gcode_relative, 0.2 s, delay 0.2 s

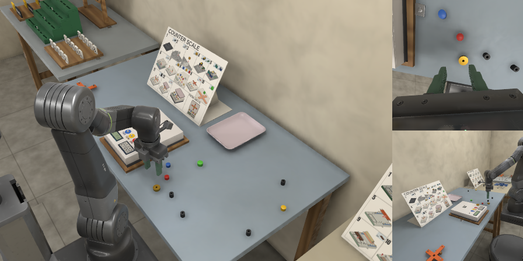R 301 114 94, 0 1 -100, 30 -96 -1, 42. Base. Camera -113 -708 1050, 45 61 -65, 80 -60 -1

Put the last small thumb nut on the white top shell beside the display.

G91 G1 X-0.6 Y-1.6 Z-12.2 A0.2 B-0.3 C0.9 S42.2
